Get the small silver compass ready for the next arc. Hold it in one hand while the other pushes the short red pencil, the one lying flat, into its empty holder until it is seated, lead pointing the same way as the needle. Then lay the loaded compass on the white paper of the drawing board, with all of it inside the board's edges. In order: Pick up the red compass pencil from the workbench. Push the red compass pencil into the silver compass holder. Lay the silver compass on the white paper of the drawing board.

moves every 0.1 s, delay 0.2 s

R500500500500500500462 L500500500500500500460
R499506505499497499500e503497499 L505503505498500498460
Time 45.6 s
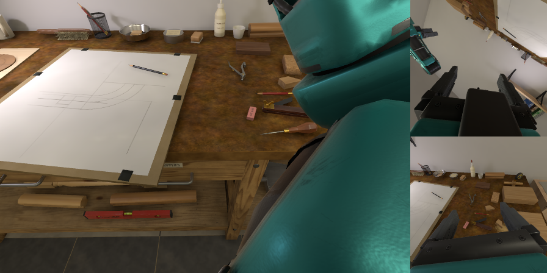C548 R567507343487550586597487523094e503469308 L427527271547507588417537541094e408571167

R497515512497491497500e509492497 L513508514495500495460
R495526521494484495500e517491503 L523514524492500492460
R492537528491478494500e524492509 L531519533489500489460
R491542533490475493500e525499519 L535521538486500487460
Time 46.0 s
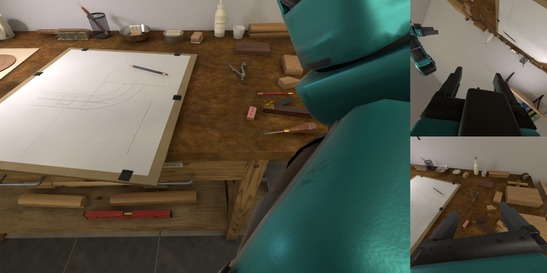C548 R567511347480553582593485532094e505468308 L431530276547509588419543539069e407571169

R491543533491474492500e523510528 L537522540486499486500e503512548
R492543532491475492500e519518532 L537523539486499486500e511515550
R493543532490475492500e517523533 L537523539486500486500e516514549
R493543532490474492500 L537523539486500487500e520512548
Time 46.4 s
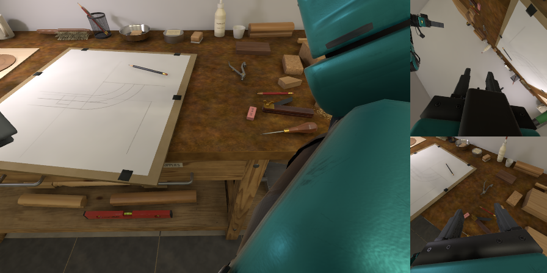C548 R563530361459567561572483567065e515468316 L447539292549517585429565528033e405574186

R494544532490474492500 L538523539485500487500
R495544531490474492500 L538522539485499486500
R495543531491474492500 L537522539486499486500
R496543529492477492500 L537523539486500486500
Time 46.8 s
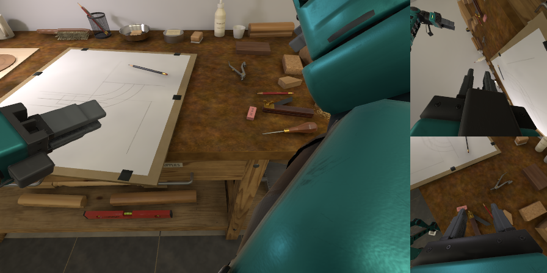C548 R560549376449580531538489592056e523479330 L464549309554525580445583512025e414580207

R496544525493480493500 L537523539486500486500
R495544517495486495500 L538523538486499487500
R495544508497493497500 L538522538486499487500
R496538503 L532518533488500488500
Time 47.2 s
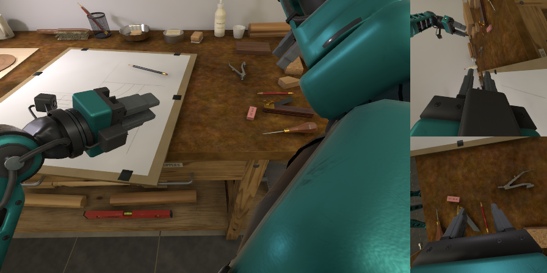C548 R557568387451587503504498600056e530496340 L481559327560529575463593493025e428582224

R497528501 L523514524491500491500
R498515500 L513508513494499495500
L505503505
R500501499
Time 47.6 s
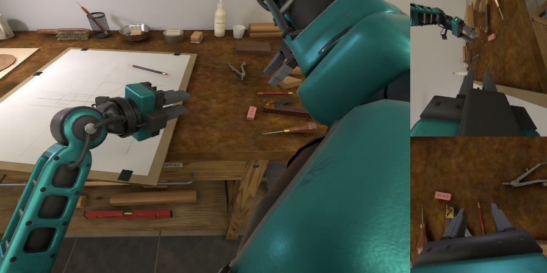C548 R555583389453588500500500600056e531506343 L493566339564532570478595477025e440579236

R500500500
hold
hold
hold
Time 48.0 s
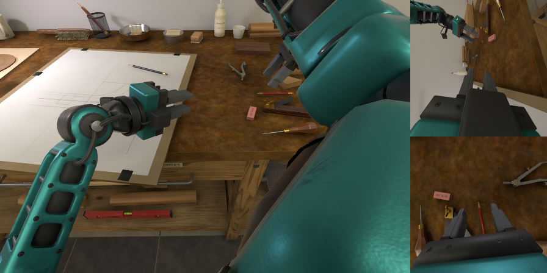C548 R555584389453588500501500600056e531507343 L494566340564532570479595476025e441579237

R499511500500498500469
R498521500500496500500
R499522500
R500516500500499500500
R500508500
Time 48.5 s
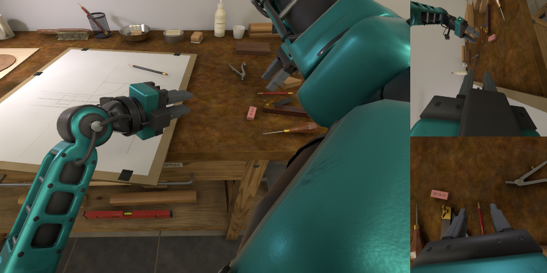C548 R555588389453588499497500600047e532509344 L494566340564532570479595476025e441579237

hold
hold
hold
R500501500
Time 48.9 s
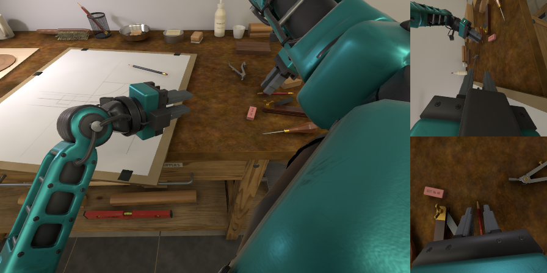C548 R555593389453588498497500600025e532512345 L494566340564532570479595476025e441579237

R500503500
R500504500
R500505500
R500505500
R500505500
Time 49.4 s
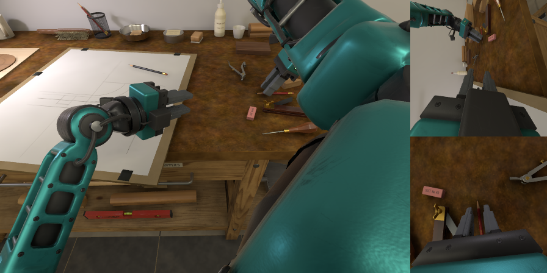C548 R555594389453588498497500600025e532513345 L494566340564532570479595476025e441579237

R500505500
R500506500
R500500500
hold
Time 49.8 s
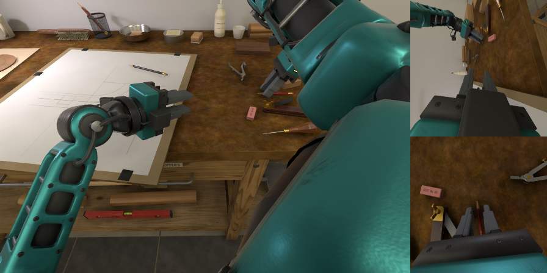C548 R555595389453588498496500600025e533514345 L494566340564532570479595476025e441579237

hold
hold
hold
hold
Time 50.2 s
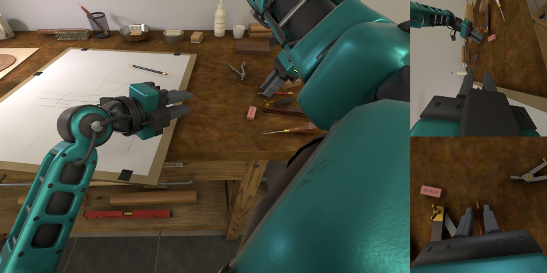C548 R555595389453588498497500600025e533514345 L494566340564532570479595476025e441579237

hold
R500500500500500500475
hold
hold
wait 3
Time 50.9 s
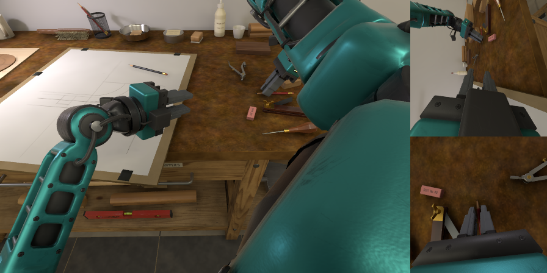C548 R555595389453588498497500600009e533514345 L494566340564532570479595476025e441579237

hold
hold
R500487500
R497473499499502500500
R482469490495511501500 L499500500
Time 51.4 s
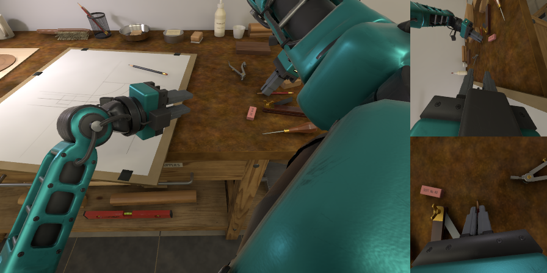C548 R555594389453588498497500600007e533513345 L494566340564532570479595476025e441579237

R466472480491521503500 L499500500
R457479475488528504500
R454486472486531504500
R453489471485531505500
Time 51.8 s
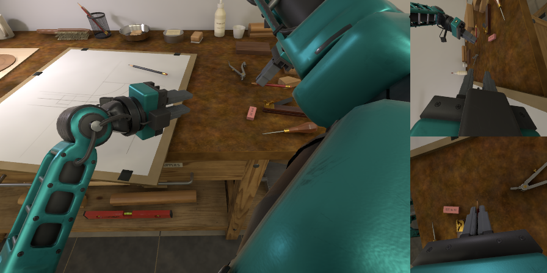C548 R545582383450587502519509598007e524503341 L494566340564532570479595476025e441579237

R452490472486531505500
R452490472486531504500
R453489472486531504500
R454489472486531505500
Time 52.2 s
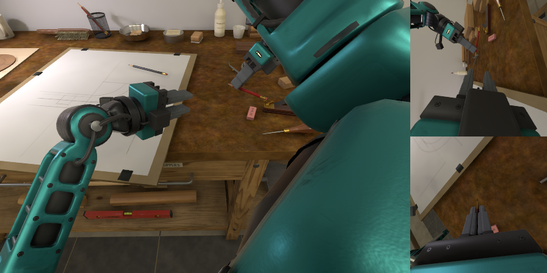C548 R523577371447584509561531573007e505493330 L494566340564532570479595476025e441579237

R456490473486530505500
R465492479489523503500
R477495486493516502500
R489498493496508502500
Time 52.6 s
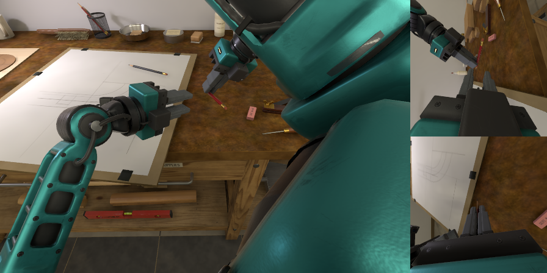C548 R504572359447583516583547532007e489485311 L494566340564532570479595476025e441579237

R497499498498502501500
R499500500
hold
hold
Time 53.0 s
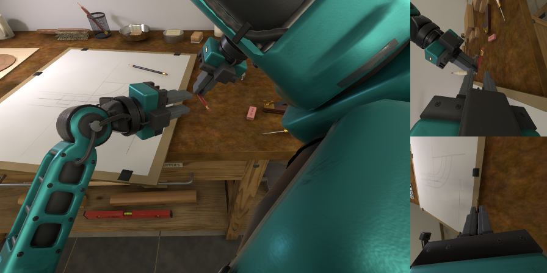C548 R499571356447583518585549520007e485484303 L494566340564532570479595476025e441579237

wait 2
L509503503
L518505506
L522506507e507496507
L519506506e501494507
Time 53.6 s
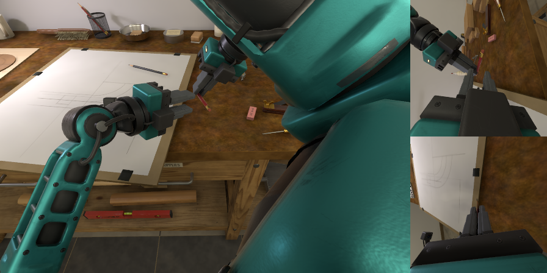C548 R499571356447583517585549520007e485484304 L496567341564532570479595476025e442579237

L511503503e499496504
L504501501
hold
L500500500500501500475
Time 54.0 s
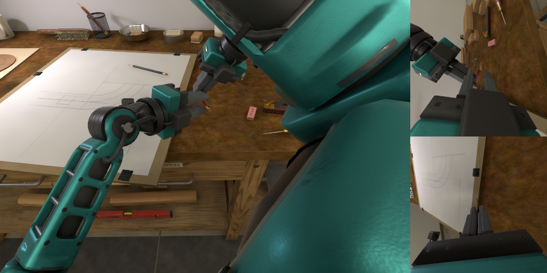C548 R499571356447583517585549520007e485484304 L503569343564532570479595476025e444577240

hold
hold
hold
hold
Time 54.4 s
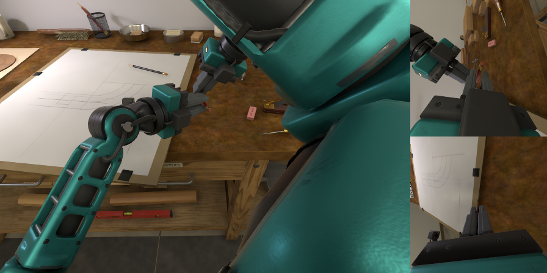C548 R499571356447583517585549520007e485484304 L503569343564532569478595476011e444577240

hold
hold
hold
R500500500500500500518
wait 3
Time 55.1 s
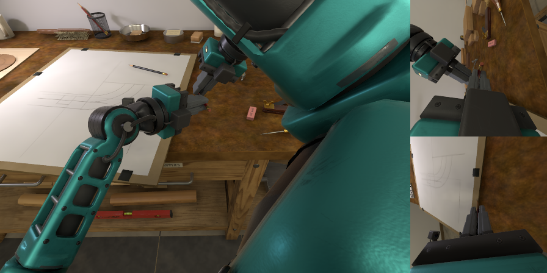C548 R499571356447583517585549520009e485484304 L503569343564532569478595476007e444577240

hold
hold
R503494503
R509484508501501499500
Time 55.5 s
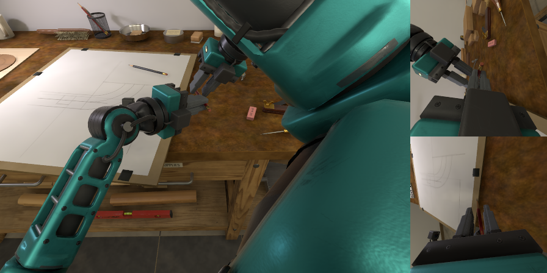C548 R499571356447583517585549520025e485484304 L503569343564532569478595476007e444577240

R519485521502504496500 L496497500499498497500
R529496539504510490500e505505514 L490492500497496491500
R535506552506514486500e502514518 L482486501494494485500
R537510555508515485500e500521520 L474480501492492479500
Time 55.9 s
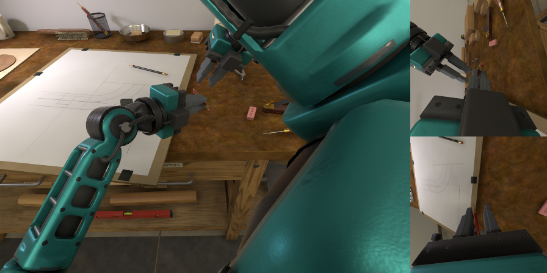C548 R505566363452585522588545517025e487482305 L502568343564531570483595474007e444578240

R538510555508516484500e500525521 L469477500490490476500
R538510555508516484500e501528521 L468476500490490475500e494503493
R537511555508516484500e502532522 L468476501490490475500e490501494
R537511554508516484500e505534522 L467475501490489475500e495502496
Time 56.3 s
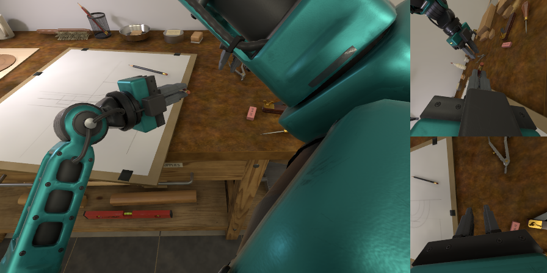C548 R522570387480590539598522499025e488491314 L490559343563520575518591461007e444580237

R532518546507513487500 L467476501490489475500
R522531534505508491500 L468477501491490475500
R512535522503505495500 L472479501492491478500e495499499
R505530511502502498500 L479485500493493484500e490497499
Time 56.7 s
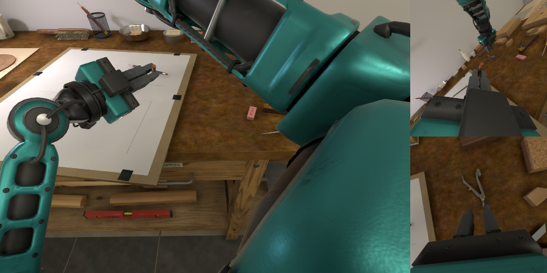C548 R537577409508587548598502480025e491505324 L475548343555509583556569455007e441581235

R501519503 L487491500496496491500
R500508500 L495497500499498496500
hold
L500500500
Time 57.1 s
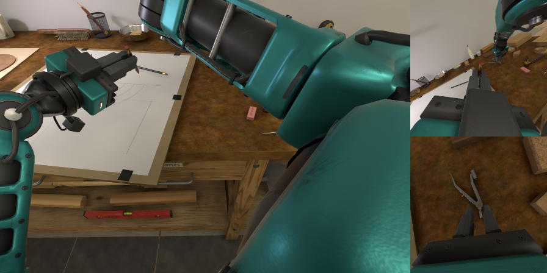C548 R539588413512586550597500478025e493515329 L467543344549505587573552455007e440580235

hold
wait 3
R500506500
R501511499
R501512499
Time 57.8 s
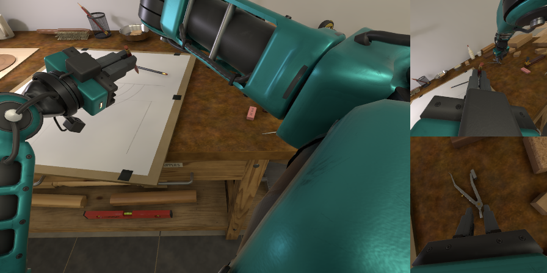C548 R539588413512586550597500478025e493515329 L467543344549505587573552456007e440581234

R500510499
R500508500
R500506500
R500503500500500501500
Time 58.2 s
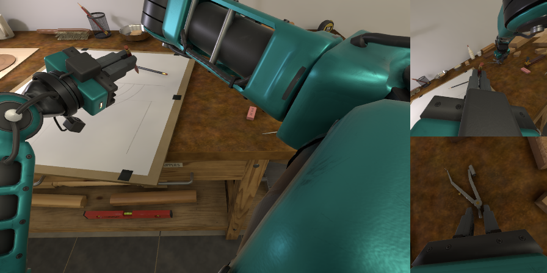C548 R539593412512586550597500478025e493518329 L467543344549505587573552456007e440581234

R499501500
hold
R500500500500500500475
R500500500
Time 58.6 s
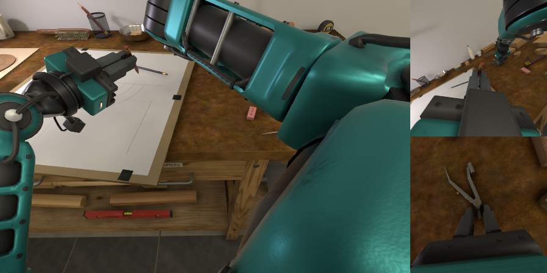C548 R539595413511586550597501477025e494519330 L467543344549505587573552456007e440581234

hold
hold
hold
hold
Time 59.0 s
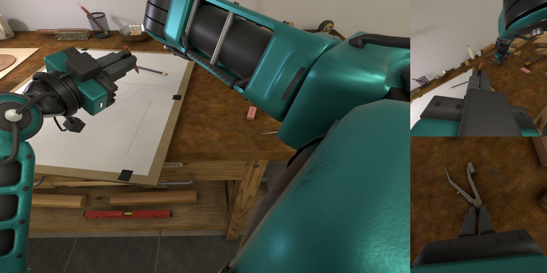C548 R539595413511586550597501477007e494519329 L467543344549505587573552456007e440581234

hold
hold
R500488500
R498475499499501501500
R489466491496504509500
